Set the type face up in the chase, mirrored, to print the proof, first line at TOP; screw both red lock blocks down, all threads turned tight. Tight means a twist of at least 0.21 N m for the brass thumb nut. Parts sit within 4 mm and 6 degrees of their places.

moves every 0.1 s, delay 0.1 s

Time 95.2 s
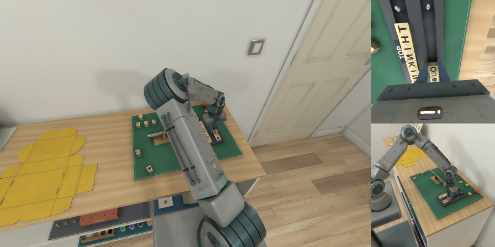C547 R546671399512599501595488528025e493563341

R500503498499500503500
R501505499498500506500
R501505499498500507500
R501504499498500506500
R501503500499500505500
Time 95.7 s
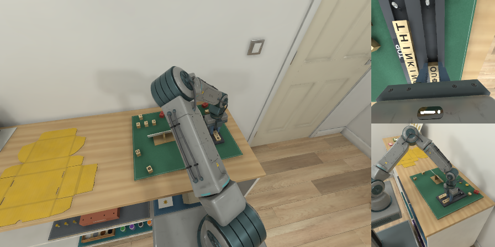C547 R546673399504600498596497528025e499563344

R501503500499500503500
R501501499500500501511
hold
hold
hold
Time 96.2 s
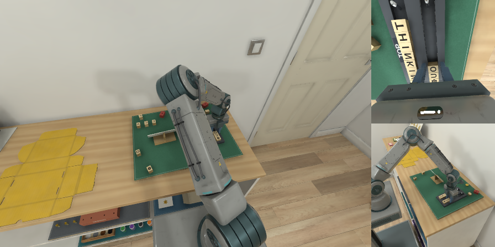C547 R546674398501600498596500528036e501562345

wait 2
R500494500
R499488500500498500500
R494484501500491500500
R488484502500482501500e498490490
R480489503500469501500e499490490
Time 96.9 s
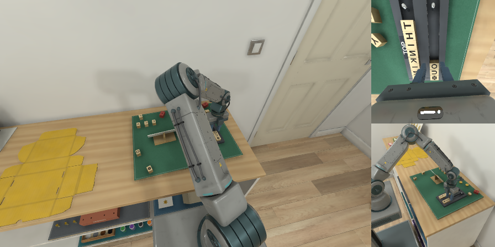C547 R544667399501600498591500541036e500558342

R474496504500458501500e501490491
R469499505500451501500e502490492
R467500506500447501500e502491493
R466500506501446501500e503491494
R466500506501446501500e504492495
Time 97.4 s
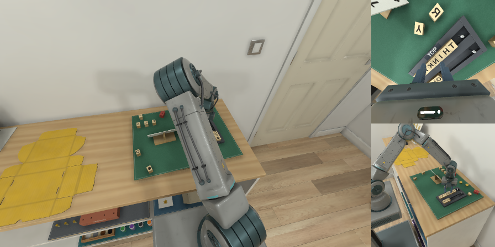C547 R527667402501600499524501597036e501553338

R466500505500446501500e504494496
R467500505500447501500e503496498
R470502505501452501500
R474504504501459500500
R482506503501470500500
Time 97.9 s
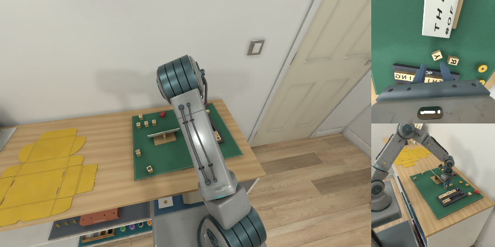C547 R510668404500600500437500577036e503552337

R488507502500482500500
R495505501500492501500
hold
hold
hold
